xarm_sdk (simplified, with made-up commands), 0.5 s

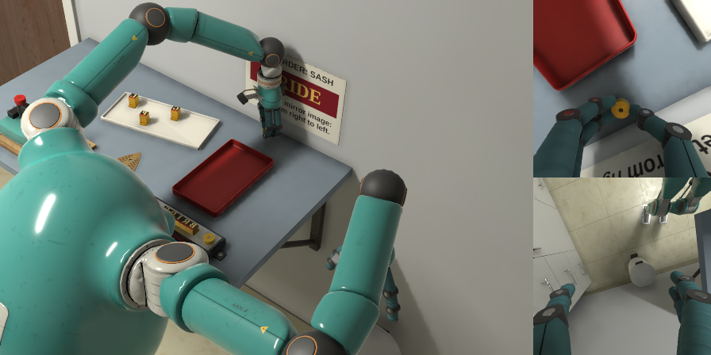R 351 -396 220, 0 0 -100, 0 100 0, 126, tips 0 -75 146, 12 74 147, -12 74 147. L 617 222 44, 0 -1 -100, 31 95 -1, 17, tips 0 17 146, 12 -16 147, -12 -17 147. Base. Camera -277 -888 1207, 46 57 -68, 79 -61 3
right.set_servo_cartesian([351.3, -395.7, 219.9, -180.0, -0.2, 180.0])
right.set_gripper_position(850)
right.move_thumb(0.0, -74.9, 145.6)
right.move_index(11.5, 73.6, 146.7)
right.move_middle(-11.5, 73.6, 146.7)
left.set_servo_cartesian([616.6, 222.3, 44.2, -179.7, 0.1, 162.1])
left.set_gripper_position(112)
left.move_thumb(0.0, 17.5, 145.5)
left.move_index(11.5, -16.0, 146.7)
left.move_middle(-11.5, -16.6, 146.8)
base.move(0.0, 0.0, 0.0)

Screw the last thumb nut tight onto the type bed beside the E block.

right.set_servo_cartesian([351.1, -395.9, 220.1, -180.0, -0.2, 180.0])
left.set_servo_cartesian([599.7, 217.6, 81.4, -179.7, 0.0, 162.1])
left.set_gripper_position(14)
left.move_thumb(0.0, 6.2, 141.5)
left.move_index(11.5, -8.0, 144.0)
left.move_middle(-11.5, -8.3, 144.5)
base.move(0.1, -0.2, 0.0)
